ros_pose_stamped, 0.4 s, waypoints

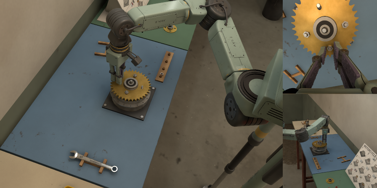R 677 11 109, 0 0 -100, 10 99 0, 18. Base. Camera 337 621 903, 23 -57 -79, -89 -46 8
pose: {position: {x: 0.6767, y: 0.0113, z: 0.1094}, orientation: {x: -0.051, y: -0.999, z: 0.000, w: 0.001}}
gripper: {position: 0.0184}
base: {forward: 0.0000, left: 0.0000, turn_left: 0.000}

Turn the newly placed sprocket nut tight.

pose: {position: {x: 0.6772, y: 0.0119, z: 0.1095}, orientation: {x: -0.013, y: -1.000, z: 0.002, w: 0.001}}
gripper: {position: 0.0085}
base: {forward: 0.0001, left: 0.0000, turn_left: 0.000}
